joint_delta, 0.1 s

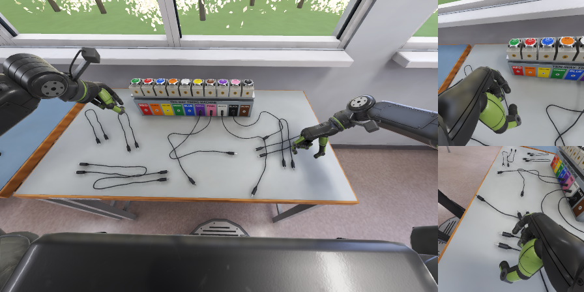R joints 92 64 -116 79 141 -75 -70, 393 -327 70, -42 8 -90, 21 98 -1, 40, tips 15 9 116, 15 84 117, 7 43 74, -10 40 66, -21 39 59. L joints 63 77 -52 116 65 -74 78, 486 344 210, 13 -35 -93, -85 -53 9, 13, tips 17 -27 106, 17 -66 108, 6 -44 74, -10 -40 66, -21 -39 60. Torso joints 451. Base. Head 1 56. Camera 94 2 558, 56 1 -83, 2 -100 0

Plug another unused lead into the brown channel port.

R473469494467502493451501t500501499m500500500r500499499l500500500 L450597500485581659347499t500500500i500499500m500500500r500500500l500501499 B500500500
